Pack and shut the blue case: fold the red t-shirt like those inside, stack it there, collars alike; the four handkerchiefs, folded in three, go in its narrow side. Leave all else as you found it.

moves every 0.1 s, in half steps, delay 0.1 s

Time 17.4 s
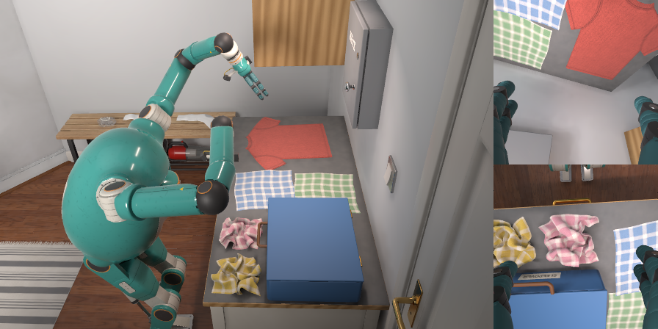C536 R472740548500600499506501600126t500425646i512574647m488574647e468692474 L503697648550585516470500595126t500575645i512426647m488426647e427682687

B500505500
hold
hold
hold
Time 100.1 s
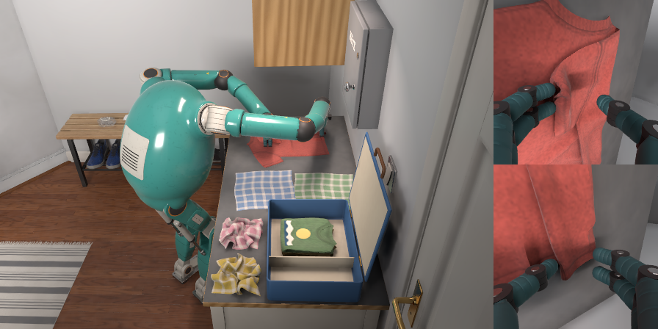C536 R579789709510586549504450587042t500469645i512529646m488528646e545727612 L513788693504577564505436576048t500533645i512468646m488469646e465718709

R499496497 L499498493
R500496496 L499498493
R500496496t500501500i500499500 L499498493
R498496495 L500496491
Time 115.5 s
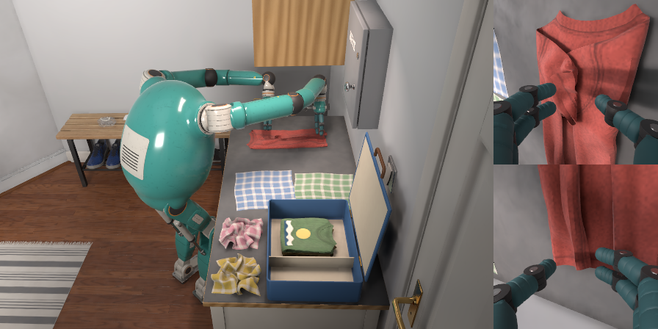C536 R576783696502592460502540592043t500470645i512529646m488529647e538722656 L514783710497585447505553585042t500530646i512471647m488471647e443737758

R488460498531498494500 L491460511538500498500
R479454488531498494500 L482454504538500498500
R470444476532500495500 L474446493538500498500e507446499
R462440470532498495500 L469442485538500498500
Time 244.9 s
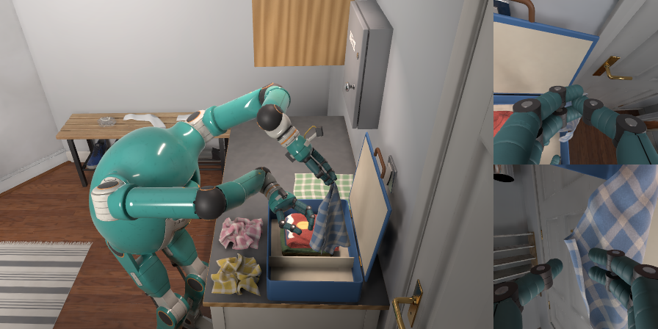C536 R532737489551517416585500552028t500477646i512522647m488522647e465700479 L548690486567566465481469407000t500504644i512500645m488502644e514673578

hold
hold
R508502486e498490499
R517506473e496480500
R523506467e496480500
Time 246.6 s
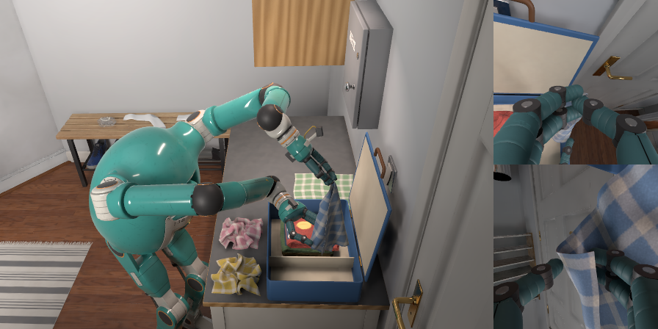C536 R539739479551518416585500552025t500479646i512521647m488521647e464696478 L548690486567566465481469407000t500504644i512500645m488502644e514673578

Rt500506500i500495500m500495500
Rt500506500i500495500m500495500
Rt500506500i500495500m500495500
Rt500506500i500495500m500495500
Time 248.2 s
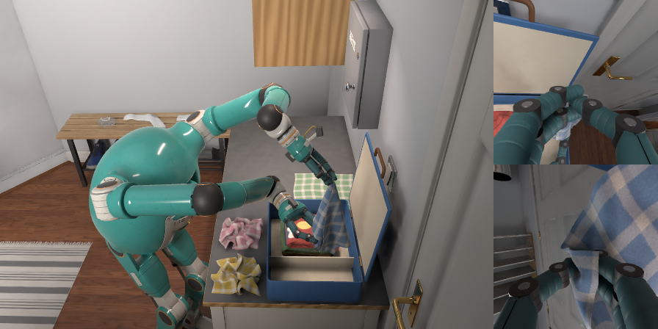C536 R539738479551518416585500552000t500495647i512507648m488506648e464696478 L548690486567566465481469407000t500503644i512500645m488503644e514673578

hold
Rm500488494
hold
hold
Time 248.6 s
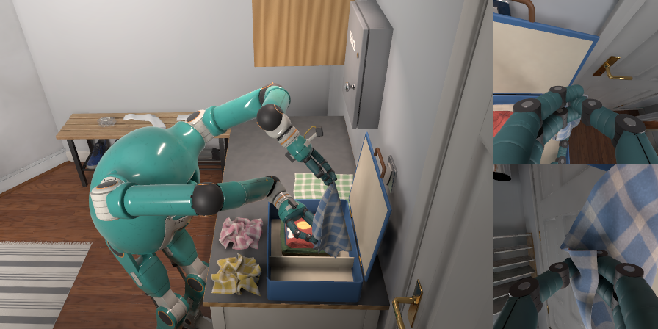C536 R539738479551518416585500552000t500495647i512507648m488506648e464696478 L548690486567566465481469407000t500503643i512500645m488503644e514673578

hold
hold
hold
hold
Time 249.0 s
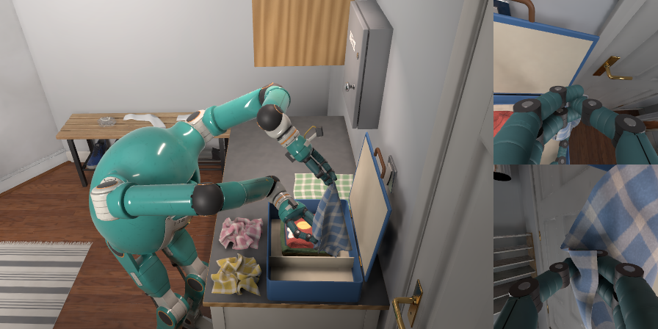C536 R539738479551518416585500552000t500495647i512507648m488506648e464696478 L548690486567566465481469407000t500503643i512500645m488503644e514673578

hold
hold
hold
hold
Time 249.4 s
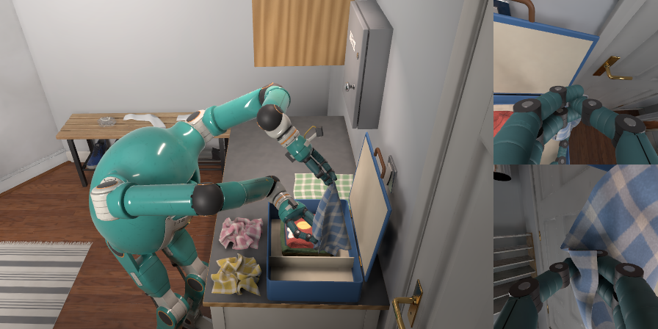C536 R539738479551518416585500552000t500495647i512507648m488506648e464696478 L548690486567566465481469407000t500503643i512500645m488503644e514673578

hold
hold
hold
hold
R490494501508492507500 L504504497
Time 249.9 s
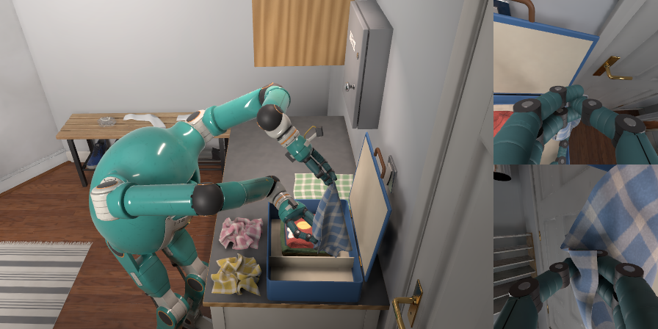C536 R539738479551518416585500552000t500495647i512507648m488506648e464696478 L548690486567566465481469407000t500503643i512500645m488503644e514673578

R476486505515484515500 L508510493499502502500t500487492i500513494m500508496
R472480505516480516500 L509514491500502504500t500488493i500511494m500507496
R474482506516478516500 L509516491t500489494i500511495m500506497
R474482506517476514500 L509514491501500503500t500490494i500510495
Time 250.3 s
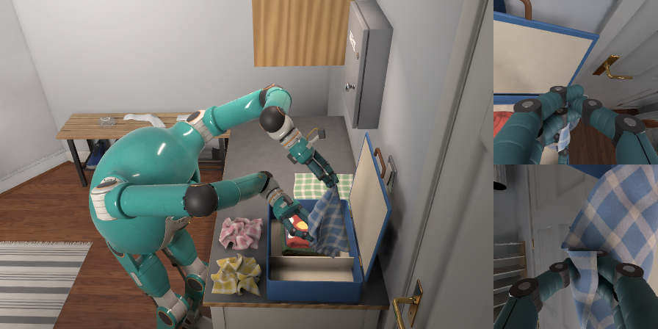C536 R535736480557528423580502560000t500495647i512507648m488506647e460691471 L550692485566566464481469407000t500503644i512500645m488503644e515674578

R474482506516476513500 L509514491501500503500t500490495m500505498
R474482506515476510500 L508514493500500504500t500491495i500509496
R474484506514476512500 L510516494500500504500
R476486503509480521500 L511522492500502504500
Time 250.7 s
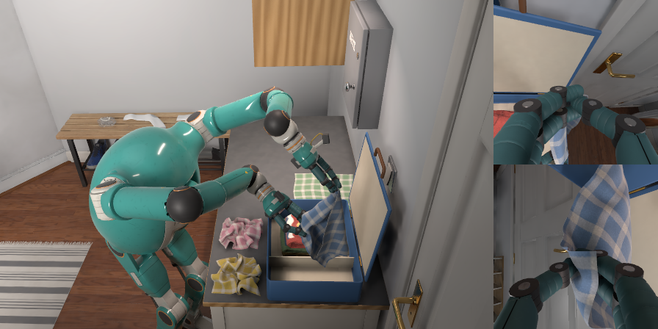C536 R530733481566543439568501574000t500495647i512507648m488506647e451684459 L552695483564568465482469407000t500503644i512500646m488502644e515676576

R478486499503484531500 L512528491501502507500
R481486496499484534500e473472487 L514532492502502508500
R481486496499484534500e475474488 L514530492501502507500
R480488496501484535500e478480490 L514530492501500507500
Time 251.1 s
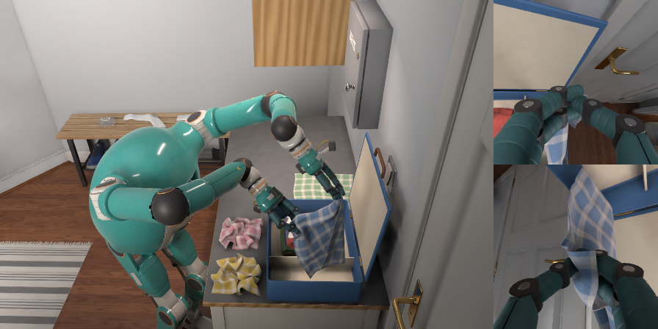C536 R525730482564558449556510582000t500495647i512507648m488506647e444679454 L554701482560572465482469407000t500503644i512500646m488502644e516679575

R480486496502482533500 L514530492500500509500
R481490496502480533500 L512534491500502509500t500491496
R482486495503482531500 L514528492501502507500
R486490497503486531500 L513532493502502508500
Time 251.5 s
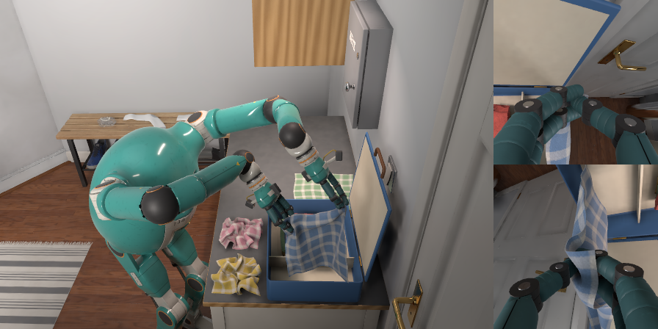C536 R520728481554573458540522589000t500495647i512507648m488506647e439676451 L557707480556575464484468407000t500503644i512500646m488502644e517683573

R490492497503490531500 L510534494501502507500
R494494499504490530500 L507534495501502507500
R496494500504490530500 L509534496501500507500
R495494497504490530500 L507532495500500509500
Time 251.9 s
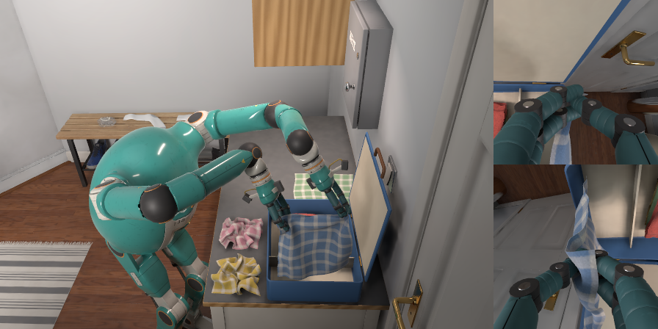C536 R518726481539585465526526593000t500495647i512507648m488506647e439675452 L559715479551578464484468407000t500503644i512500646m488502644e518686572

R495494497505490528500 L509534496500502509500
R493494496507490529500 L509534496501502507500
R494496499506490526500 L507532495501502507500
R497498498505494516500 L505522498
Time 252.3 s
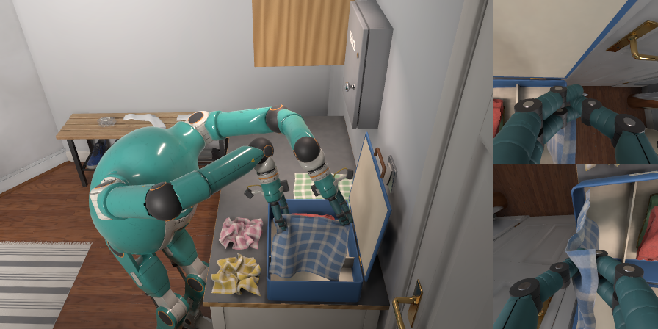C536 R516725480522593471513526596000t500496647i512507648m488506647e442676454 L561722478546581464485467407000t500503644i512500646m488502644e519690571

hold
hold
hold
hold
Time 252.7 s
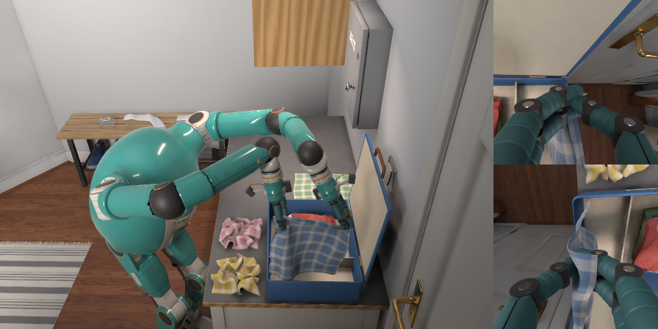C536 R515725480516595474508525596000t500496647i512507648m488506647e444677455 L561725477544582464485467407000t500503644i512500646m488502644e520692570

hold
hold
L503500499
hold
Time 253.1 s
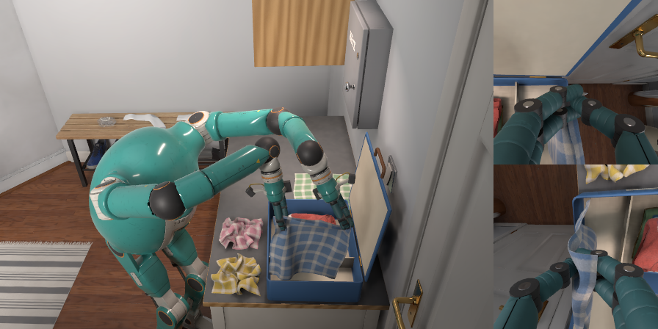C536 R515725480516595474508525596000t500496647i512507648m488506647e444677455 L561725477544582464485467407000t500503644i512500646m488502644e520692570

hold
hold
hold
hold
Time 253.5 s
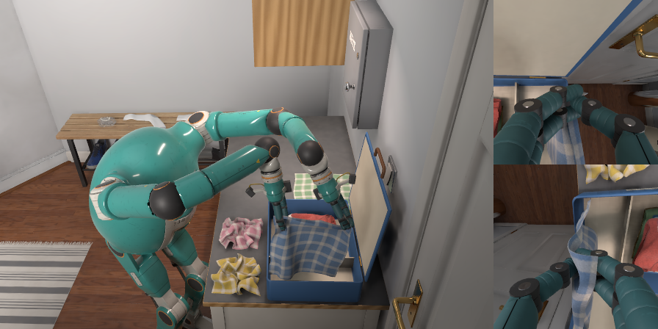C536 R515725480516595474508525596000t500496647i512507648m488506647e444677455 L562725477544582464485467407000t500503644i512500646m488502644e520692570

hold
hold
hold
hold
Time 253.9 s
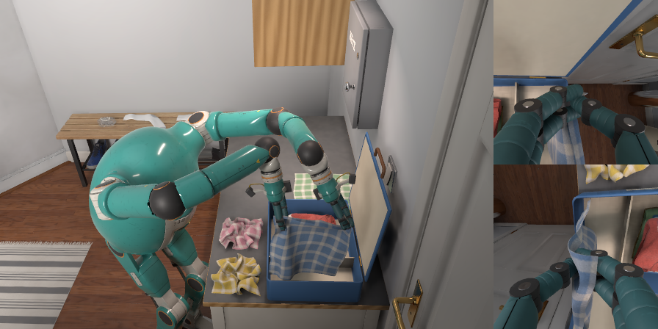C536 R515725480516595474508525596000t500496647i512507648m488506647e444677455 L562725477544582464485467407000t500503644i512500646m488502644e520692570

hold
hold
hold
hold
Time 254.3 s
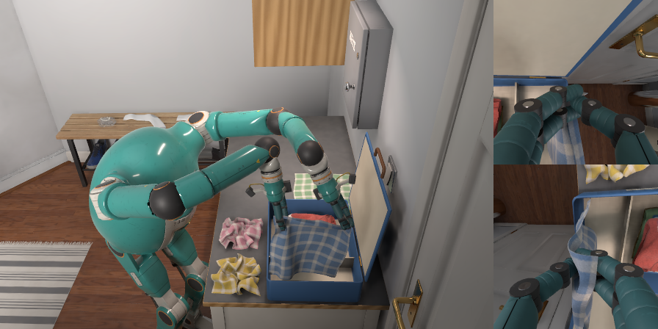C536 R515725480516595474508525596000t500496647i512507648m488506647e444677455 L562725477544582464485467407000t500503644i512500646m488502644e520692570

hold
hold
hold
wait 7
R504514497498500503500e506502506 L506508497503500499500
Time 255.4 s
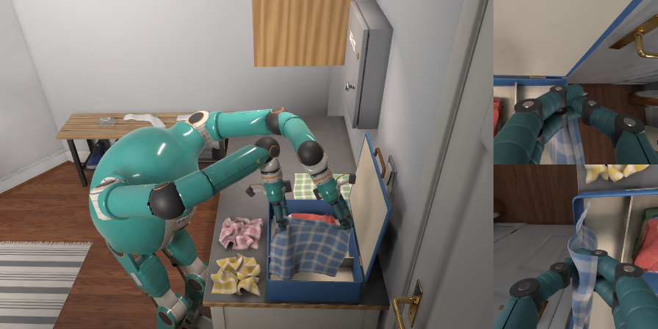C536 R515725480516595474508525596000t500496647i512507648m488506647e444677455 L562725477544582464485467407000t500503644i512500646m488502644e520692570

R506528494499502506500e510508506 L515514494504498497500
R508536493501502507500e511514504 L518518492
R509534491502500505500 L518518492502498497500
R508534493500500504500 L517520494
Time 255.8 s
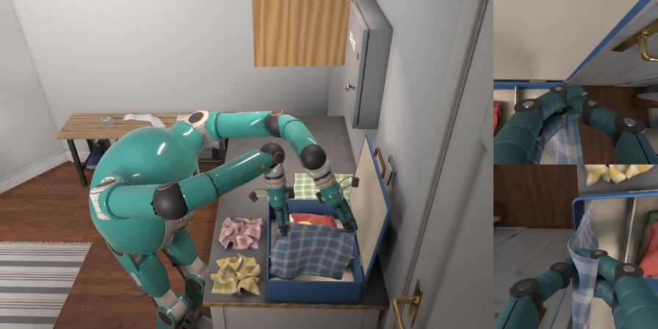C536 R517731479511596474508526596000t500496647i512507648m488506647e446678456 L564728476545582466486469406000t500503644i512500646m488502644e519693568

R506530494500500504500 L517512494502498497500
R504520497 L512508495
L505504498
hold
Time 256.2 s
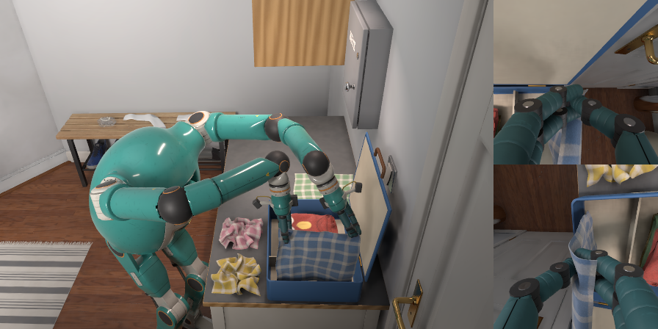C536 R518736478509596474507526596000t500496647i512507648m488506647e448682457 L567730475547582467486470406000t500503644i512500646m488502644e518695565

R497500501
hold
hold
hold
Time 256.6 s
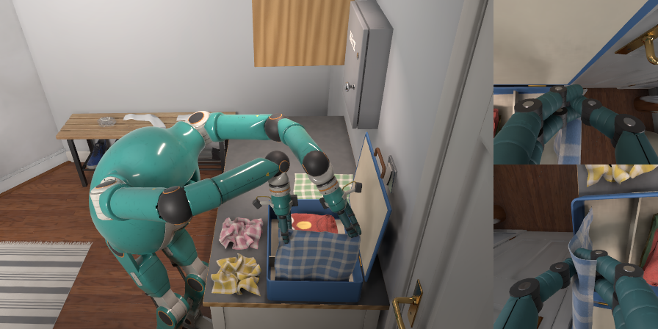C536 R518736478509596474507526596000t500496647i512507648m488506647e448682457 L567730475547582467486470406000t500503644i512500646m488502644e518695565

hold
hold
hold
hold
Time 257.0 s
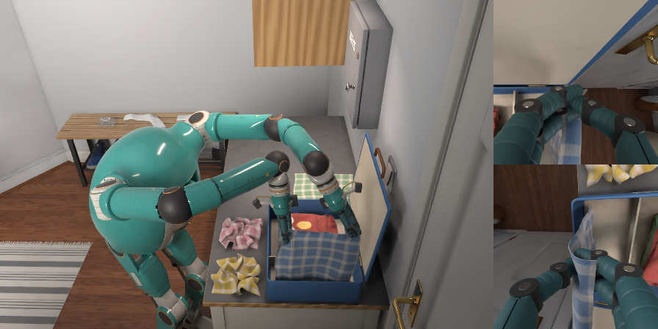C536 R518736478509596474507526596000t500496647i512507648m488506647e448682457 L567730475547582467486470406000t500503644i512500646m488502644e518695565

hold
hold
hold
hold
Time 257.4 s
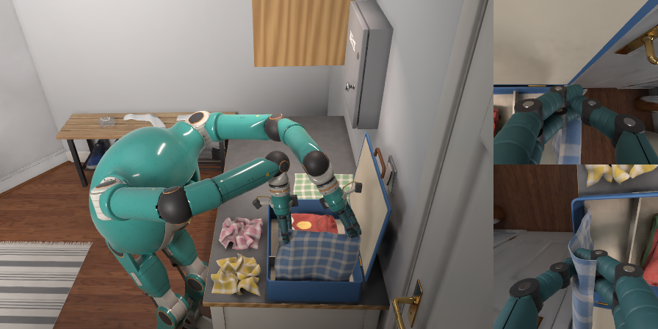C536 R518736478509596474507526596000t500496647i512507648m488506647e448682457 L567730475547582467486470406000t500503644i512500646m488502644e518695565

hold
hold
hold
hold
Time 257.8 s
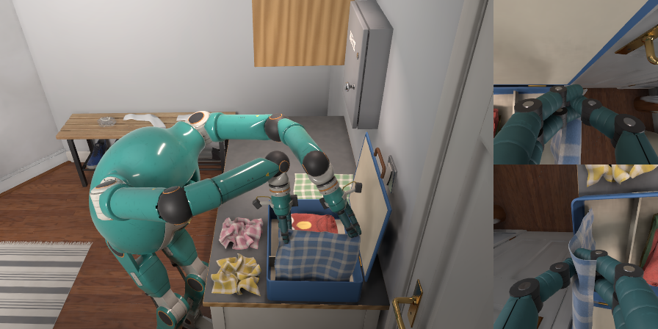C536 R518736478509596474507526596000t500496647i512507648m488506647e448682457 L567730475547582467486470406000t500503644i512500646m488502644e518695565

hold
hold
hold
hold
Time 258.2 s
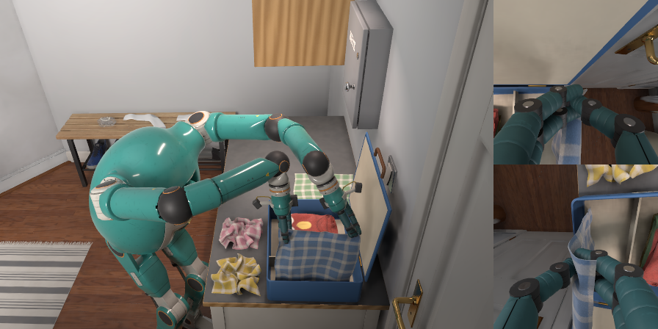C536 R518736478509596474507526596000t500496647i512507648m488506647e448682457 L567730475547582467486470406000t500503644i512500646m488502644e518695565

hold
hold
hold
hold
hold
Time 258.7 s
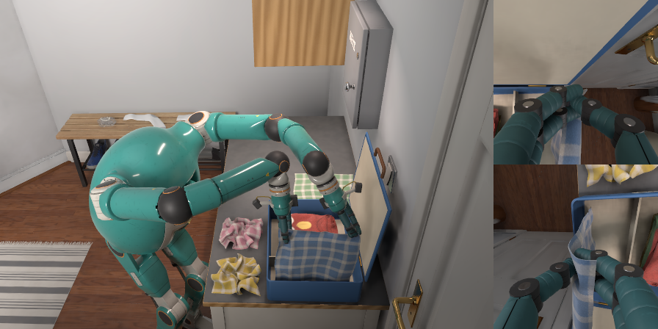C536 R518736478509596474507526596000t500496647i512507648m488506647e448682457 L567730475547582467486470406000t500503644i512500646m488502644e518695565

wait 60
R498514499 L503514499501500498500
R501528498 L501530498
R501536498 L501538498503500499500
R502534501 L502536501503498499500
